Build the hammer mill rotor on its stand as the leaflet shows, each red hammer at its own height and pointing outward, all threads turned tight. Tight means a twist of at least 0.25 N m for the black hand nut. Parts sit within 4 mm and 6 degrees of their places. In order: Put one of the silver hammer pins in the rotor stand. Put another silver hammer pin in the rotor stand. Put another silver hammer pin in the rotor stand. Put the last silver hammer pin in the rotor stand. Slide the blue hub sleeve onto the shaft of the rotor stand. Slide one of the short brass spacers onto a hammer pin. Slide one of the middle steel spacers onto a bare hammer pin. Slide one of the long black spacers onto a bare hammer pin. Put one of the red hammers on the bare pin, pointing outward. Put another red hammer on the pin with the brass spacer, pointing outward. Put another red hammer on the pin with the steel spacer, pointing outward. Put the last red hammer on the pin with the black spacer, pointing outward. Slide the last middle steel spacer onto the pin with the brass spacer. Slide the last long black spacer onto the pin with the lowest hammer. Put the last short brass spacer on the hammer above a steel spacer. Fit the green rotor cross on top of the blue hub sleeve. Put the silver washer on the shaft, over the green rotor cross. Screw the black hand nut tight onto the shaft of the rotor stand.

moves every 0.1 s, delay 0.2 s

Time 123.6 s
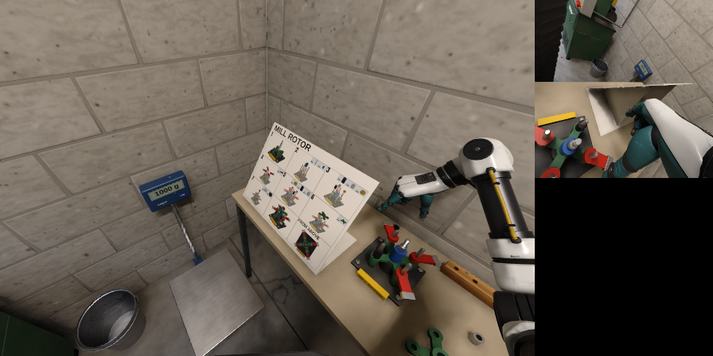C541 R597618351501600504403500524070t515488623i515602625m506543575r490540566l479540560e605597274

R504502504506501498500t500506501i500493500
R510507510512502497500t500512501i500488500
R515512516519502495500t500515501
R518515520523503494500t500513500i500489500
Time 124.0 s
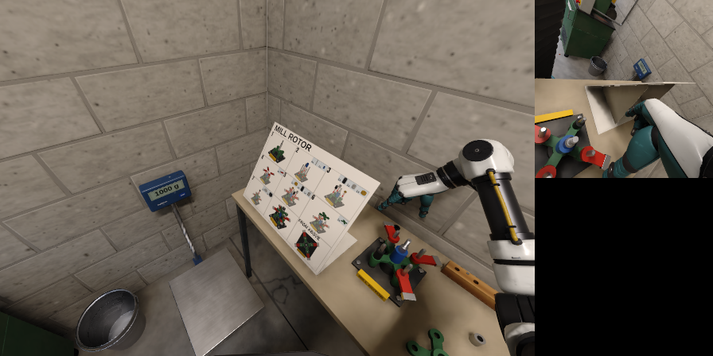C541 R598619352502600509403500525065t516491624i515599626m506543575r490540566l479540560e606597273

R519517522525504492500t500512500
R519517522525504492500t500506500i500494500
R519517522525504492500t500506500i500495500
R519517521525504492500t500505500i500495500
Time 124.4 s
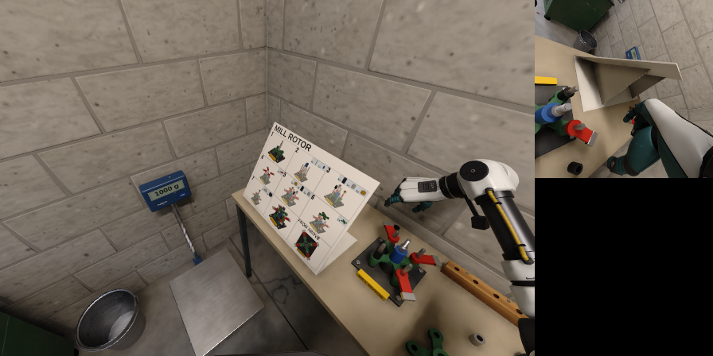C541 R606626362512592538404500529042t516507624i515585625m506543575r490540566l479540560e609598265

R519517519525505491500
R519516516524505491500t500502500i500497500m500500499
R516513512519505492500t500506500i501493500m500500497r500500497l500500498
R512509509515504494500t500501500i500498500m500500499r500500499l500499500
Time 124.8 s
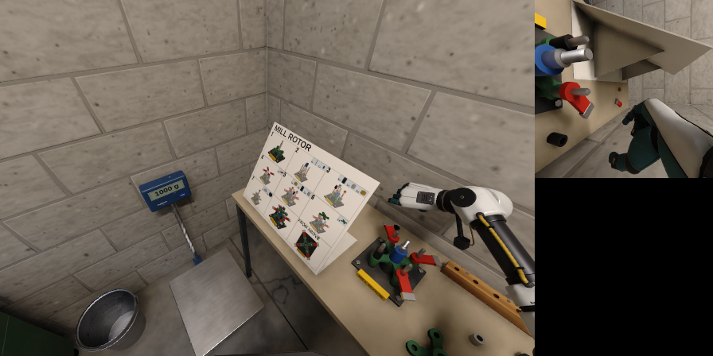C541 R615633371524572565406500535034t516513624i515580625m506543575r490540566l479540560e611600256

R505504505i500502500m500500501r500500501
R501501501503501499500i499504500r500500502
Rr500500501
hold
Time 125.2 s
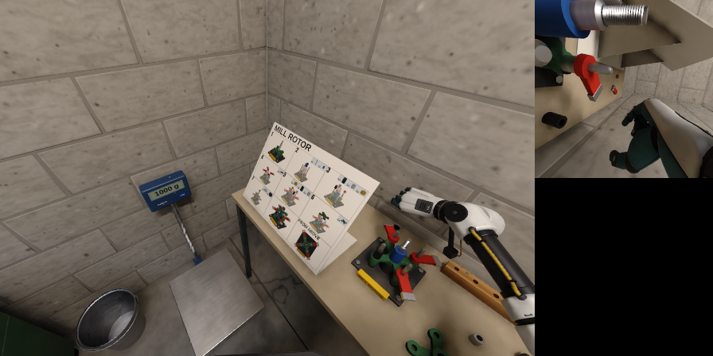C541 R619636375532558575408500539031t516515624i515578625m506543574r490540566l479539559e610603253

hold
B501498504
B504494515
B509488531
R500500502500500500500 B514483546
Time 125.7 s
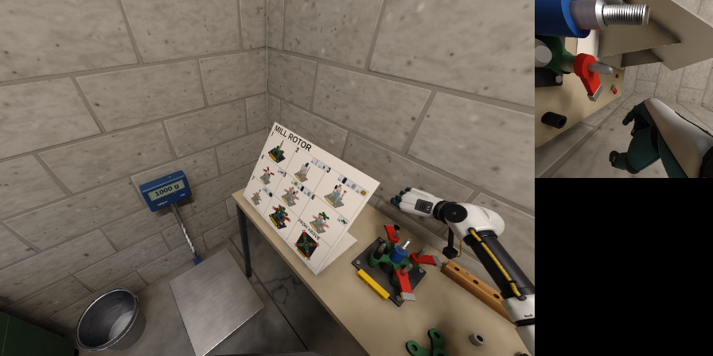C541 R620636375532558575408500539032t516514624i515580625m506543574r490540566l479539560e610603253

R501501504 B518478558
B521475565
B522474569
B521475568
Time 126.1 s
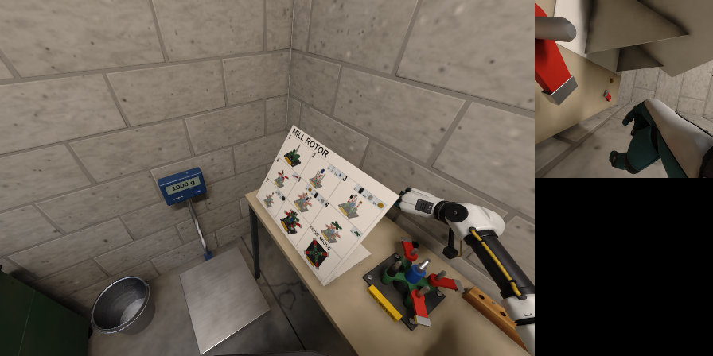C541 R620636376532557576408500539032t516514624i515580625m506543574r490540566l479539560e610603255

B519477562
B516481553
B512486540
B508491525
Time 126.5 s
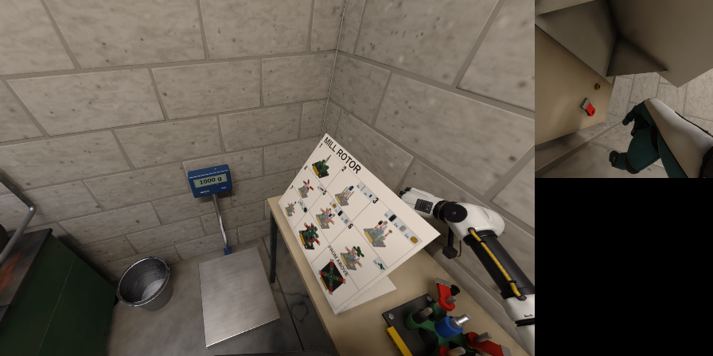C541 R619636375532557575408500539032t516514624i515580625m506543574r490540566l479539560e609603253

hold
hold
hold
hold
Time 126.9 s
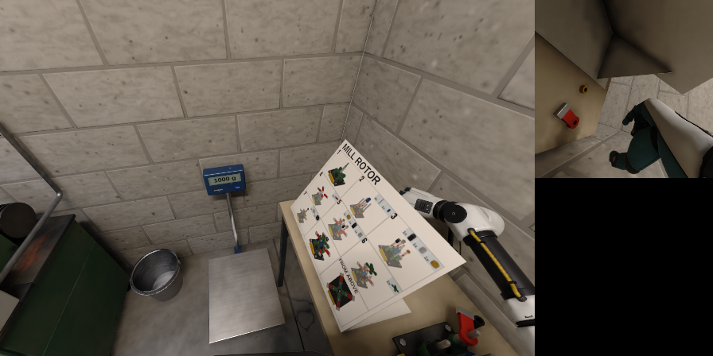C541 R619636374532558575408500539032t516514624i515580625m506543574r490540566l479539560e609603251

hold
hold
hold
hold
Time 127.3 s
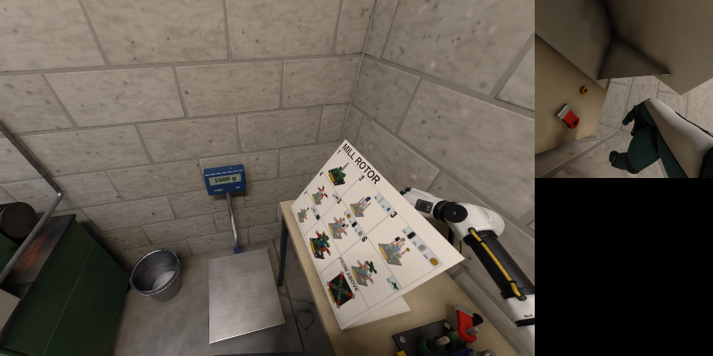C541 R620636375532557575408500539032t516514624i515580625m506543574r490540566l479539560e610603253

hold
hold
hold
R498509503
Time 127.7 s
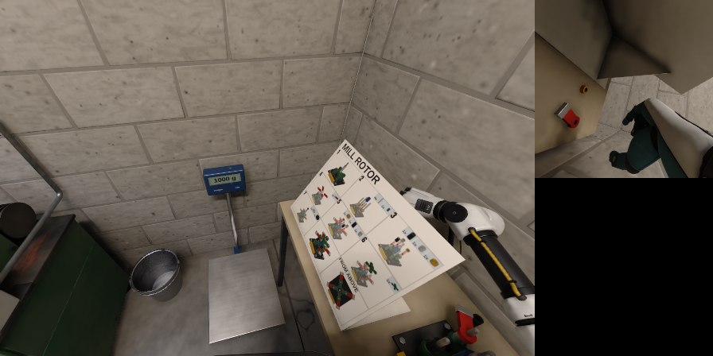C541 R619636375532557575408500539032t516514624i515580625m506543574r490540566l479539560e610603253

R497521507500499500500
R496535510500498500500
R496543512500497500500
R496548512
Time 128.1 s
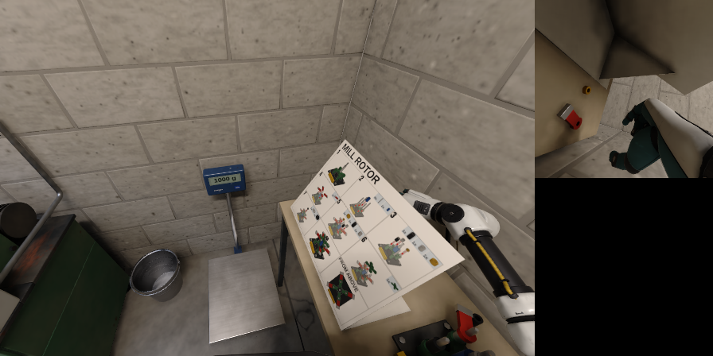C541 R619640377532557575408500539032t516514624i515580625m506543574r490540566l479539560e607606255

R496545511500499500500
R496536507500501500500
R497524503500503499500
R498512500
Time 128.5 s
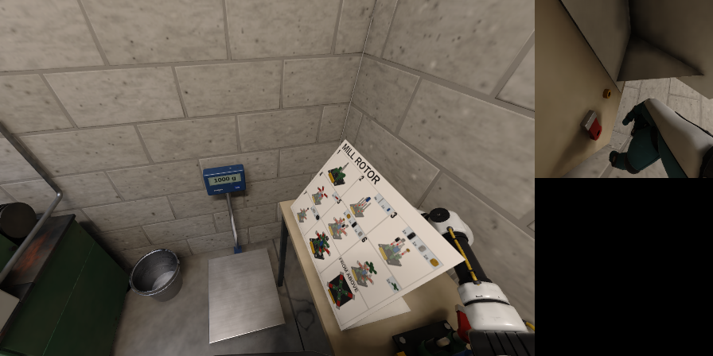C541 R618659381529558576407500536032t516514624i515580625m506543574r490540566l479539560e597612265

hold
hold
hold
R498503499t499512500i500488500
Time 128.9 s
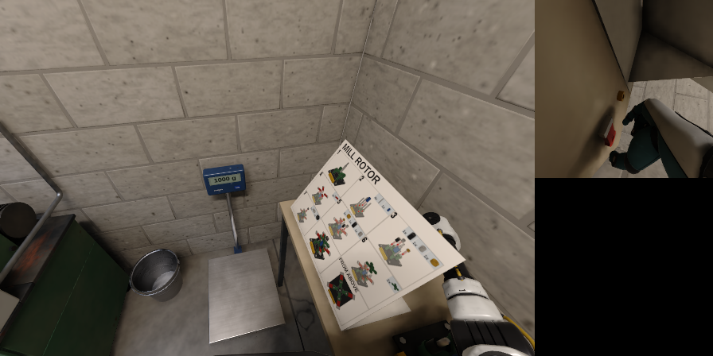C541 R618666382532557576408500538032t516514624i515580625m506543574r490540566l479539560e593614268

R497509499500501500500
R497512499t499512500i500487500
R498510499t500510500i500494500
R499505499t500503500i500494500
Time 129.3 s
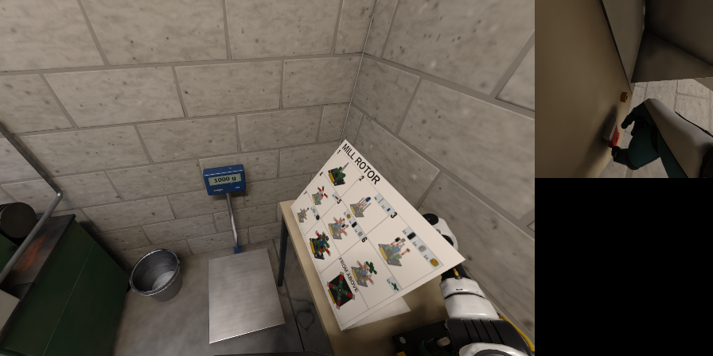C541 R617669382532557575408500539018t515524624i515570626m506543574r490540566l479539560e592614269

Rt501501499i500497499
Rt501504498i501492498m500500498r500500498l500501498
Rt502509497i502489496m500500497r500500497l501500497
Rm500500497
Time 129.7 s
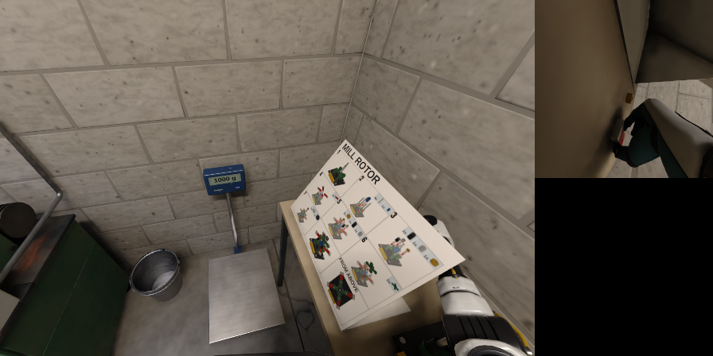C541 R617671382532557575408500539013t514526624i515565626m506543574r490540566l479539560e591614271

R499498498t502512497i502489497m500500497r500500497l501501497
R499499498500499501500m500500497r500500497l501500497
Rm500500497
Rt501512497i501489497m500500497r500500497l500500498
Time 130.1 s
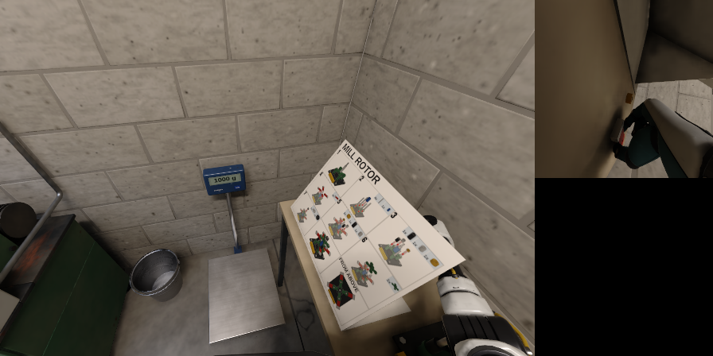C541 R617671382532557575408500539011t515527624i516564625m506544571r490540562l479539556e591614271

R499499499m500500497l500500498
Rm500500497r500501497
Rm500500497l500501498
R499497499
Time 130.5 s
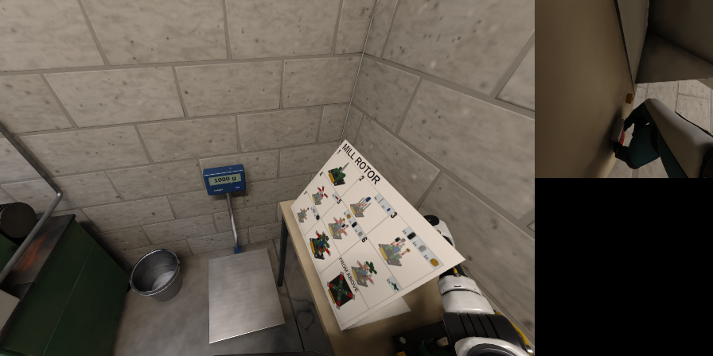C541 R618672382531558576408499538011t514528624i515564625m506544567r490540559l479539553e592613272

R498489499500500499500i502488497m500501498r499501498
R498479499
R500466498501498499500m500501498r500501499l500501499
R501456494501496500500
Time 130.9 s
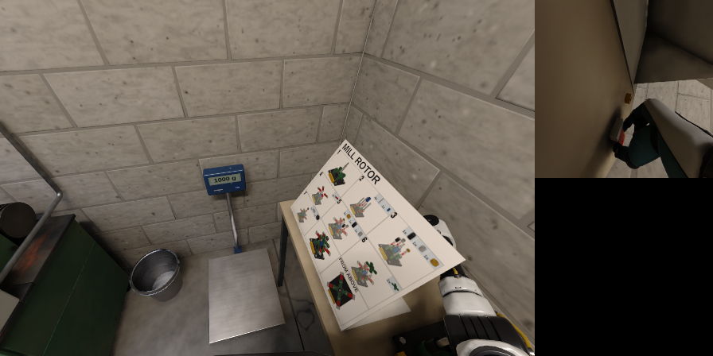C541 R617670382531558575408500538011t515528624i515564625m506544564r490541557l479540552e592614270

R501451490r500502499
R501450487500500499500
R501451486500503499500
R501455487500503500500
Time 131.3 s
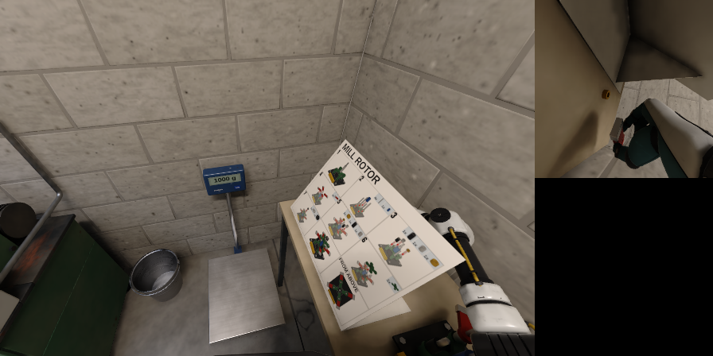C541 R618653380529557577406500535012t515528624i515564625m506545562r490542556l478541551e598611263

R501464490
R501475493500502500500
R500486496
hold
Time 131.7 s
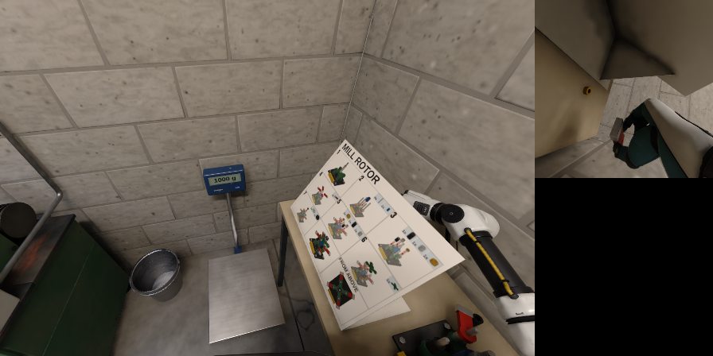C541 R619638376531557576408500538012t515528624i515564625m506545562r490543556l478541551e608605254

hold
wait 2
B500500499
B497503491
B493509477
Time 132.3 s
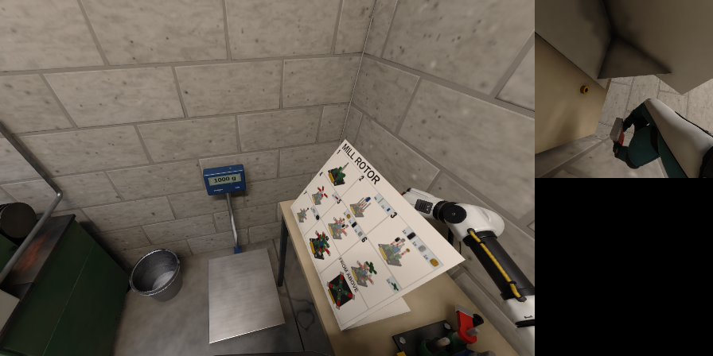C541 R619636375532557575408500539012t515527624i515564625m506545562r490543556l478541551e610603252

B489515461
B485521447
R496495496 B482525438
B481527432
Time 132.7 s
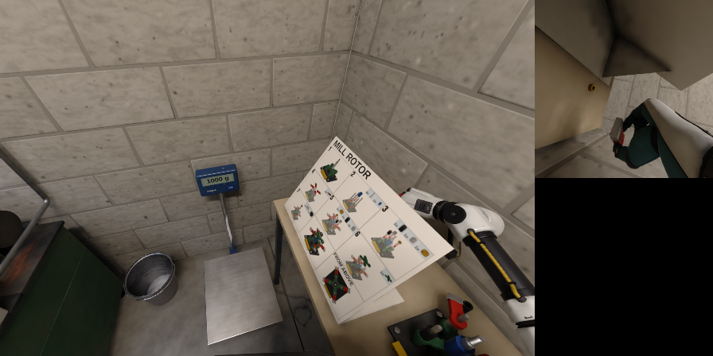C541 R619636374532558575408500540012t515528624i515564625m506545562r490543556l478541551e608603251

B481527431
B482526435
B484523443
B487518454
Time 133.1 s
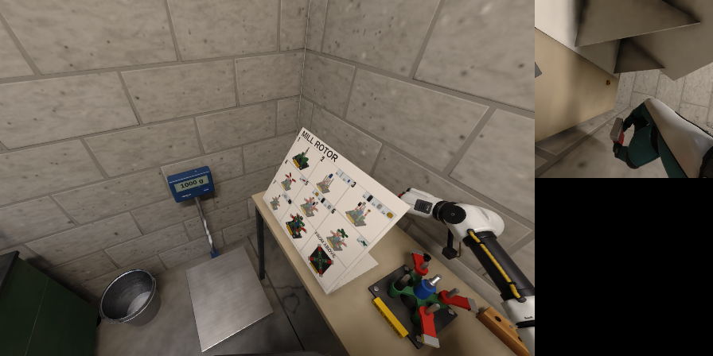C541 R619636375533557575408500539012t515528624i515564625m506545562r490543556l478541551e610603253

R500499502500500500500 B491512467
B496505484
hold
hold
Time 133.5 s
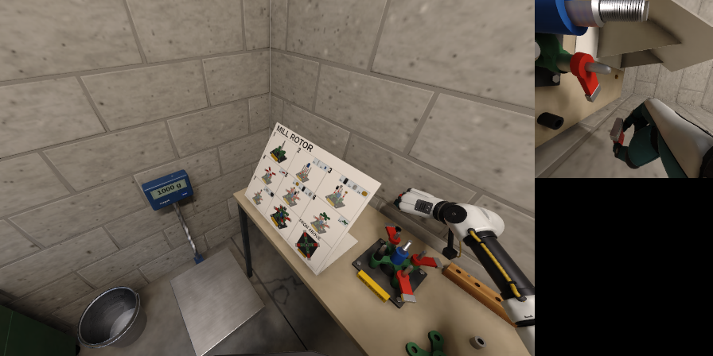C541 R620635375532557576408500539012t515528624i515564625m506545562r490543556l478541551e611603254

hold
Rt500511497i502488496
hold
hold
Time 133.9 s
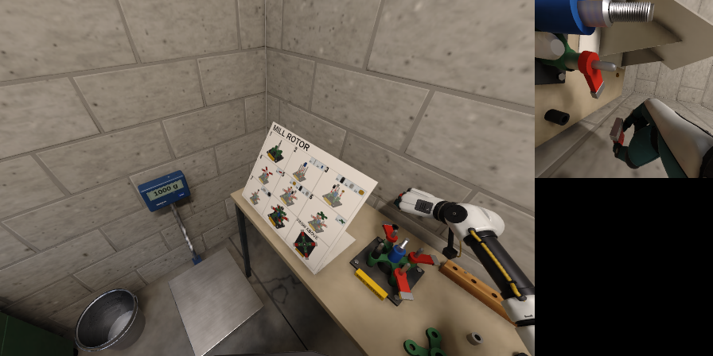C541 R619636375532557575408500539012t515528624i515564625m506545562r490543556l478541551e609603252

hold
hold
hold
hold
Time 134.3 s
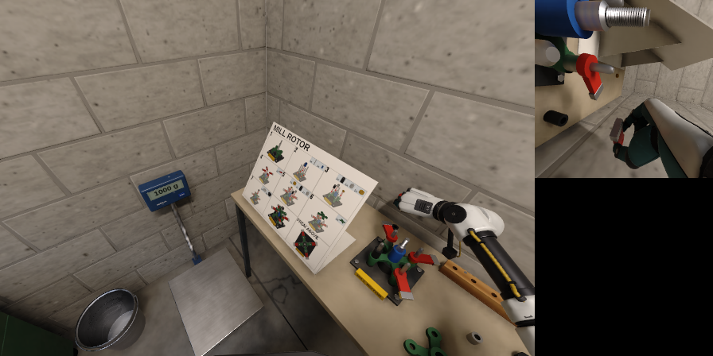C541 R619636375532557575408500539012t515527624i516563625m506545562r490543556l478541551e610603253

hold
B499501493
B497504479
B494507461
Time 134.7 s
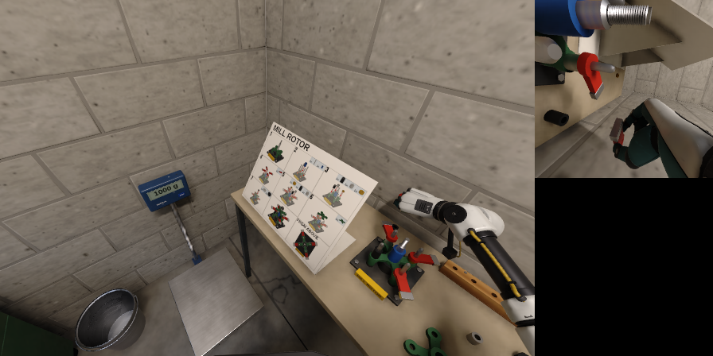C541 R619636375532557575408500539012t515527624i516563625m506545562r490543556l478541551e609603253

B492509448
B491510440
B491511439
B492510447
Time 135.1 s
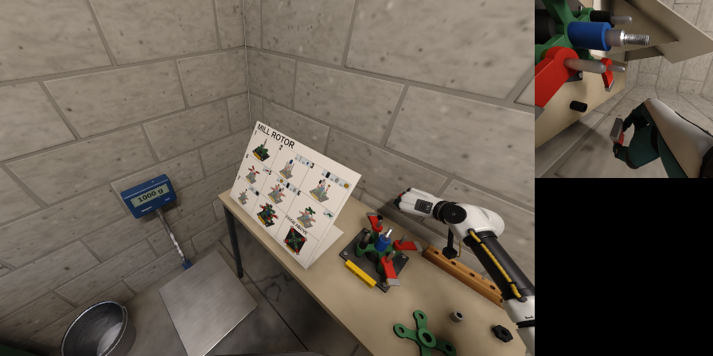C541 R619636374532557575408500539012t515527624i516563625m506545562r490543556l478541551e609603251

B494507459
B496504475
hold
hold
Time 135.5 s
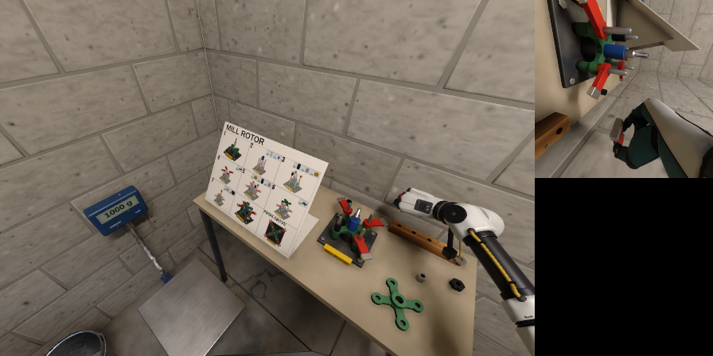C541 R619635375532557576408500539012t515527624i516563625m506545562r490543556l478541551e610603254

hold
hold
hold
hold
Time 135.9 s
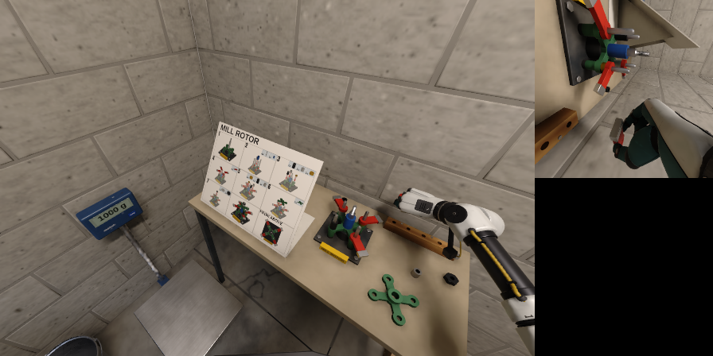C541 R619636375532557575408500539012t515527624i516563625m506545562r490543556l478541551e609603252

hold
hold
hold
R497502495500505500500
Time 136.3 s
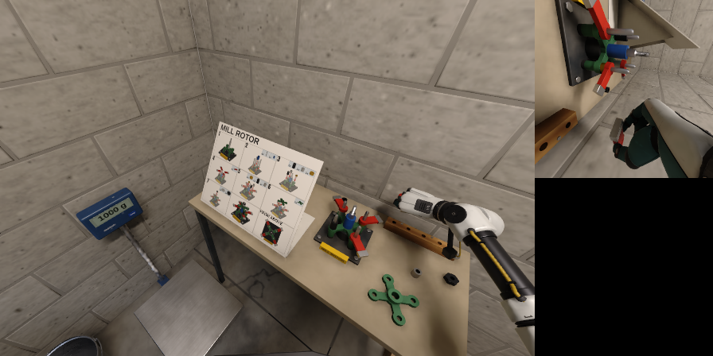C541 R619636375532557575408500539012t515527624i516563625m506545562r490543556l478541551e610603253

R495505491499511500500
R493508488499513500500
R494507488500513499500
R494508487500513499500
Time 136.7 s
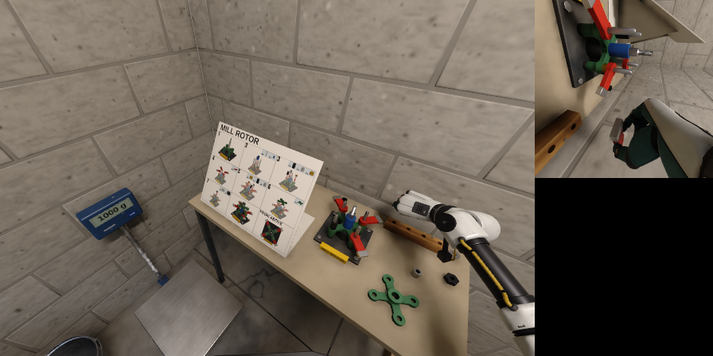C541 R619638373539558571412500548012t515527624i516563625m506545562r490543556l478541551e609605250

R494508487500513500500
R495509487500514500500
R495511486501514500500
R495513484501514499500
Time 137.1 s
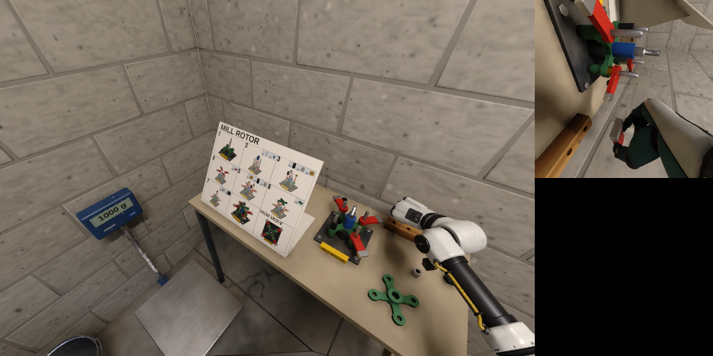C541 R617642368551558563422501563012t515527624i516563625m506545562r490543556l478541551e605611245

R494514483501515499500
R493517483501516500500
R493519484501517500500
R492522485500517499500
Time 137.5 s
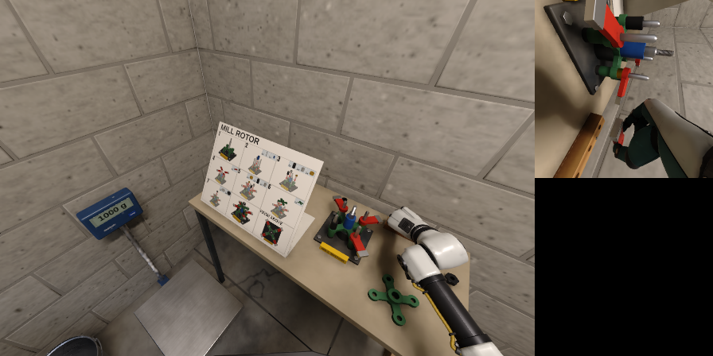C541 R616648361563558552436500577012t515527624i516563625m506545562r490543556l478541551e597619240

R490523488500518499500
R488525491500520499500
R487525493500520499500
R488522495500518499500
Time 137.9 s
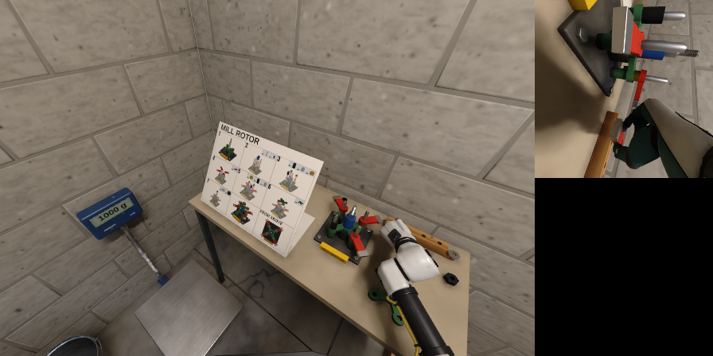C541 R614658355574558535457500590012t515527624i516563625m506545562r490543556l478541551e583628238

R490517496500514499500
R494509498501508500500
R498503499500503500500
hold
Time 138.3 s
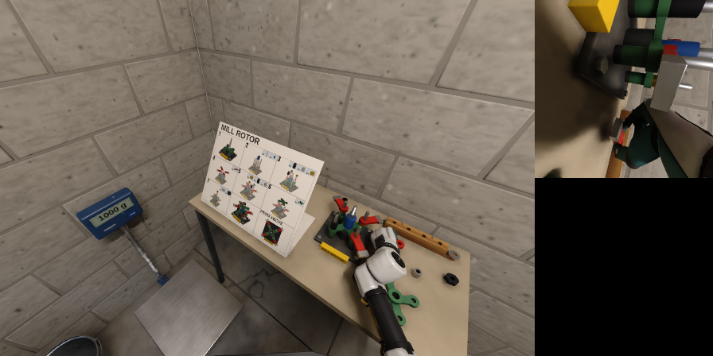C541 R610667352580557517479500598012t515527624i516563625m506545562r490543556l478541551e569634242

hold
hold
R498501499
R498505499
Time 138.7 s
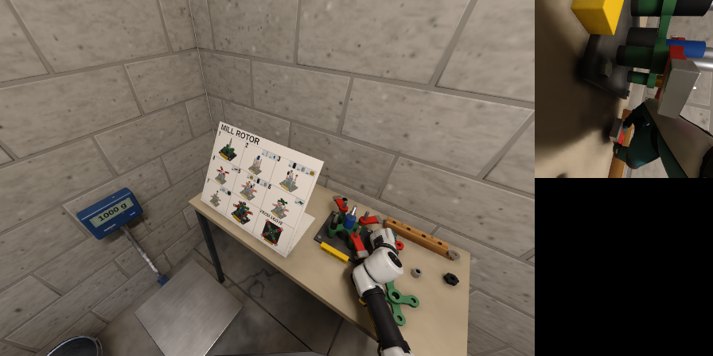C541 R610668352580557516480500598012t515527624i516563625m506545562r490543556l478541551e567635243

R499507499
R499504500
R499501500
R499499500501500500500
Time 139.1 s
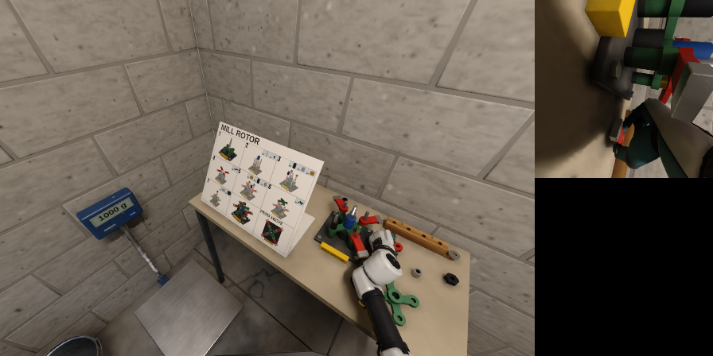C541 R610670352580557516480500598012t515527624i516563625m506545562r490543556l478541551e567635243

hold
hold
hold
R499499500t500506499i501494498
R499497500499501499500t501500500i500499500
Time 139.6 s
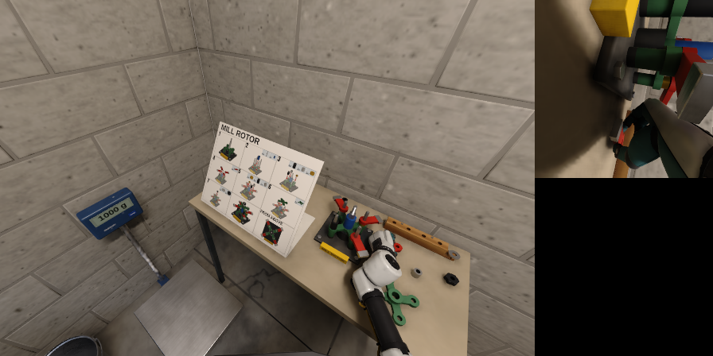C541 R610671352580557517480499598012t515527624i516563625m506545562r490543556l478541551e567635243

R499489500t500498500i500502500
R499478500t500496500i500504500
R499468499t499491500i500512500m500499503r500499502l500499501
R499463499t500492500m500499507r500497503l500498505
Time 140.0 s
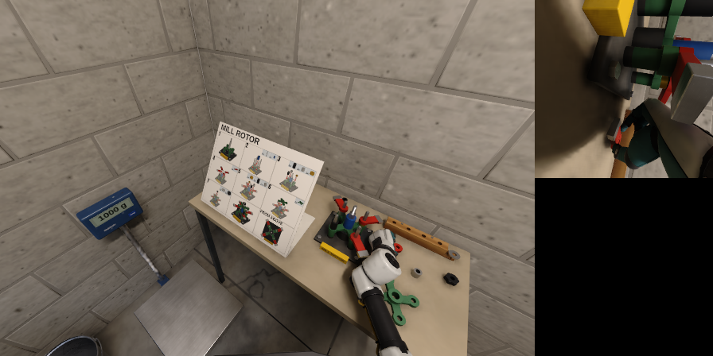C541 R610668352581557516481500598014t515526624i516564625m506545562r490543556l478541551e567635243

R499459499i499508500m500498507r500498506
R499460500500500500500m500499507r500499504
R498468500m500500505
R499476500m500501504r500500502l501500502
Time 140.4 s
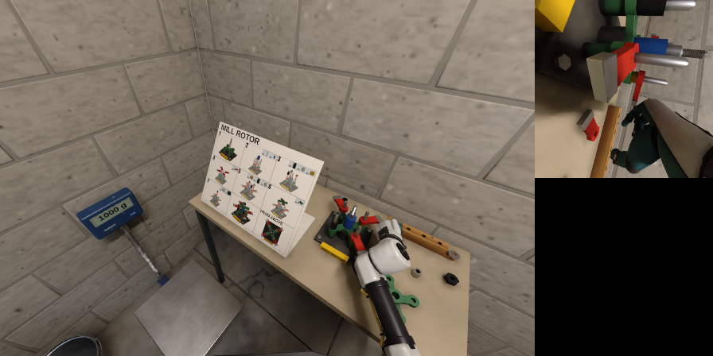C541 R610654352581557516481500598027t515518624i516576625m506543569r490540560l478539555e570634243

R499486500
Rr500500502
Rr500500502l500500502
Rr500500502
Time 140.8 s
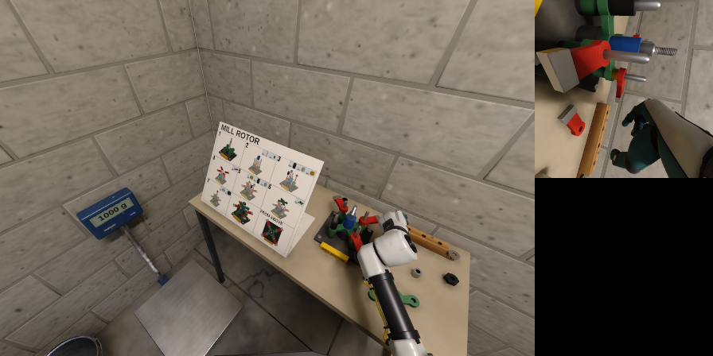C541 R610646352581557516481500598028t515517624i515576625m506544574r490541563l479539557e572633244

Rr500500502l500500502
Rr500500502
hold
R499499500
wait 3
R499499500t500499500i500502500m500500501
Rt500493502i501509502m499501512
Rt500483502i504518502m498513534
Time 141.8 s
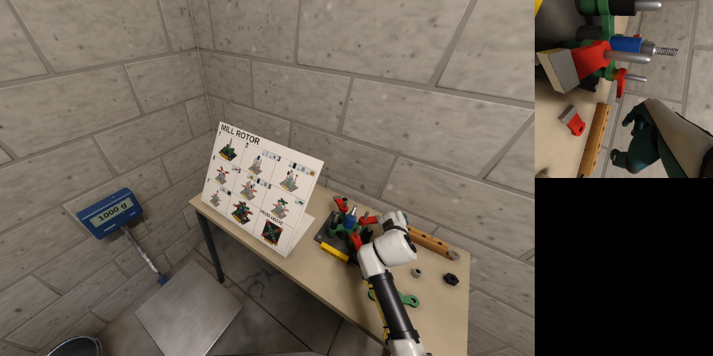C541 R610646352581557516481500598028t515517624i515576625m506544574r490541566l478539560e572633244

Rt500477500i507524499m499543547
Rt500478497m500557538
Rt500486497i505512497m502544518
Rm502524502
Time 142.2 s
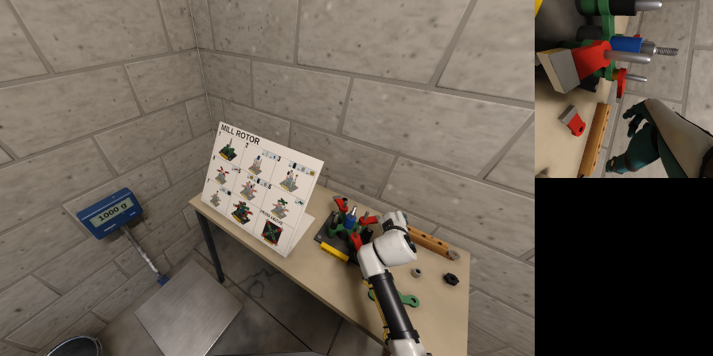C541 R610646352581557516481500598069t515498625i520598626m504567617r490541566l478539560e572633244

Rm501511499
hold
Rt500502501i500498501m500499501
R500499499500500502500t500517501i500484501m500487500
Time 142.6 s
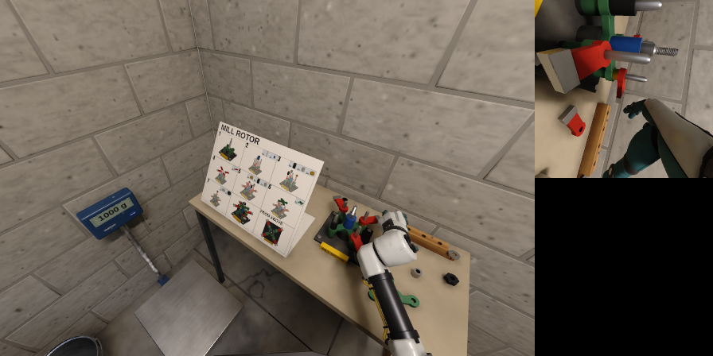C541 R610646352581557516481500598096t515488623i523606624m506604625r490541566l478539560e572633244

R502501498499500506500i500485501
R503502496498500508500t500513501i500488500m500489500
R503503496498500509500i500490499m500488500
R503503496498499510500t500506499i500488500m500488500
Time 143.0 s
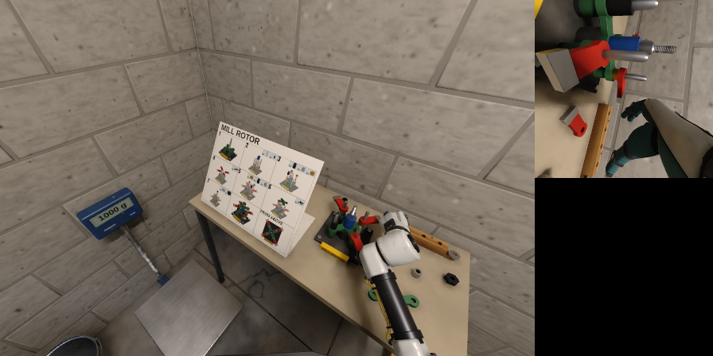C541 R610647352578561515481500598076t515501624i523591626m506593625r490541566l478539560e573633244

R503503497498499511500t500500498i500495500m500489500
R503505497498500512500t500505499i500495500m500495500
R503505497498500512500t500498500i500499500m500499500
R503505498497500512500t500503500i500495500m500498500r500500499l501500499
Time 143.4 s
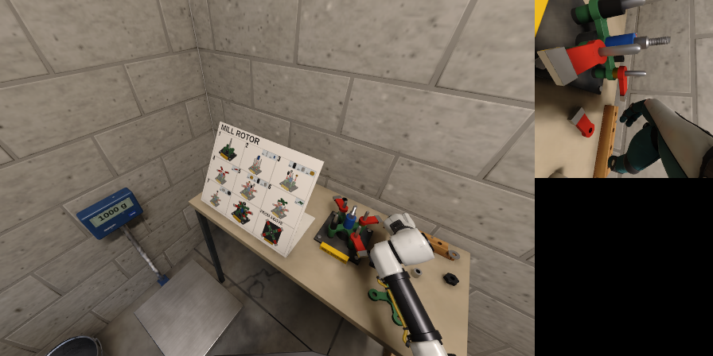C541 R612650350568572514480500598059t515507625i523582625m506580625r490541566l478539560e580630243

R503506499497500511500t500503500i500499500m500499500r500499500l501500500
R502506499498500511500
R502506499498499512500t500504500r500500501
R502506500498499512500t500500499
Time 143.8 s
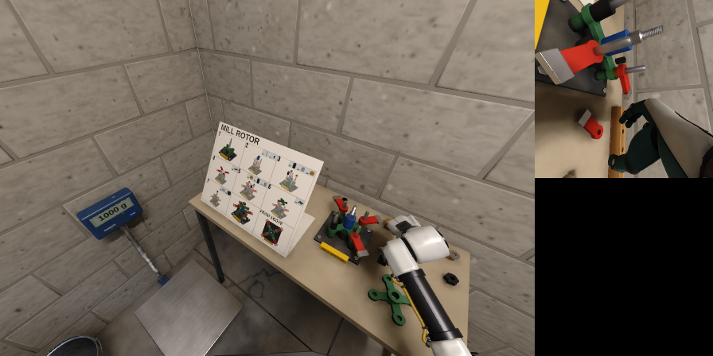C541 R613653349555582511480500598054t515510625i523578625m506578625r490540566l479539559e588626243

R502506501498499511500t500505500i500497500m500498500r500500499
R501506501498499511500t500501500i501500500m500501500r499500500
R500506502497499511500t500506500i500498500m500498500r500500499l500500499
R500506502497499511500t500501500i500501500m500501500r500500501l499500500
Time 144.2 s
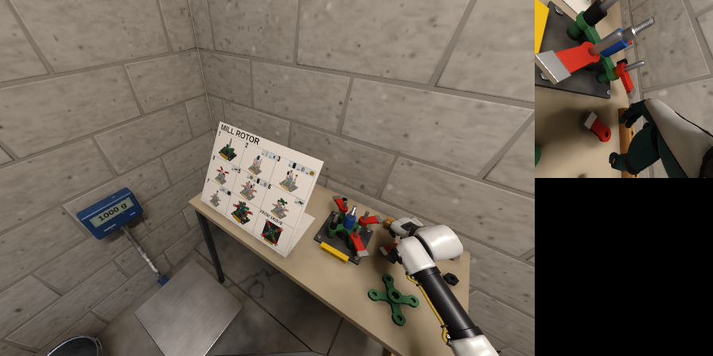C541 R613657349541591509479500598050t515513624i523578625m506578625r490540566l479539560e595621242

R500506502497499511500m500501500l500500501
R500506502498499511500l500500501
R499506503498498511500
R499505503498498510500r500500499
